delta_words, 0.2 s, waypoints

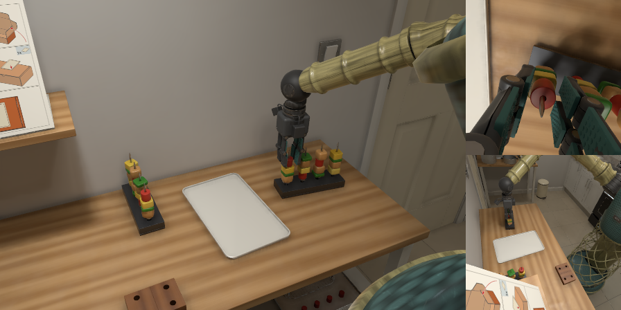R 174 684 1024, -1 100 0, 96 0 29, 30. Base. Camera 814, 0 55 83, 100 -1 0

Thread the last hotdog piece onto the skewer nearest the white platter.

R up 12 tipaway 0 B500500500
